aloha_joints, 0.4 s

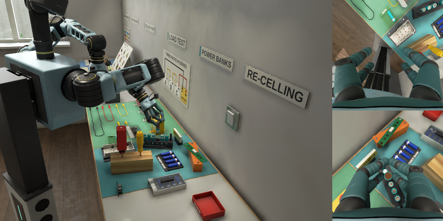R joints 96 10 -124 84 -102 97 62, 502 -178 157, 14 -68 -72, -98 -19 -1, 0, tips 19 -4 131, 19 8 131, -19 17 131, -19 -14 131. L joints 123 24 -97 123 -60 80 21, 292 22 331, -1 2 -100, 28 -96 -2, 62, tips 19 39 131, 19 -39 131, -19 -39 131, -19 39 131. Torso joints 818. Base. Camera -383 -948 762, 70 58 -42, 65 -76 3
[2.150, 0.413, -1.699, 2.155, -1.056, 1.402, 0.366, 0.55, 0.019, 0.039, 0.131, 0.019, -0.039, 0.131, -0.019, -0.039, 0.131, -0.019, 0.039, 0.131, 1.684, 0.183, -2.156, 1.460, -1.772, 1.691, 1.087, 0.00, 0.019, -0.004, 0.131, 0.019, 0.008, 0.131, -0.019, 0.017, 0.131, -0.019, -0.014, 0.131, 0.818, 0.000, 0.000, 0.000]

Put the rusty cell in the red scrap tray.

[2.151, 0.411, -1.698, 2.155, -1.055, 1.403, 0.368, 0.56, 0.019, 0.039, 0.131, 0.019, -0.039, 0.131, -0.019, -0.039, 0.131, -0.019, 0.039, 0.131, 1.823, 0.495, -2.156, 1.762, -1.748, 1.707, 1.169, 0.00, 0.019, -0.002, 0.129, 0.019, 0.005, 0.129, -0.019, 0.012, 0.129, -0.019, -0.009, 0.129, 0.818, 0.000, 0.000, 0.000]
